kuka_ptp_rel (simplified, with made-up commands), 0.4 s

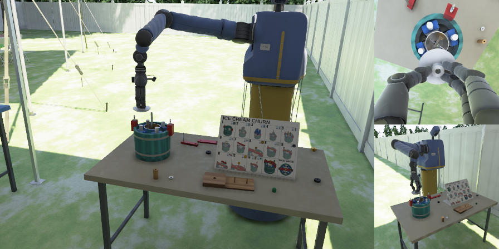R joints 109 55 -123 74 -75 14 86, 842 -629 313, 2 1 -100, 92 39 2, 18, tips 0 -20 176, 15 21 178, -15 20 178. Torso joints 782. Base. Camera 2351 190 822, -88 -32 -35, -34 94 1

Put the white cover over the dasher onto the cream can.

PTP_REL {A1 0.08, A2 0.54, A3 0.79, A4 2.78, A5 -0.24, A6 -1.03, A7 2.17}
GRIP(2.7)
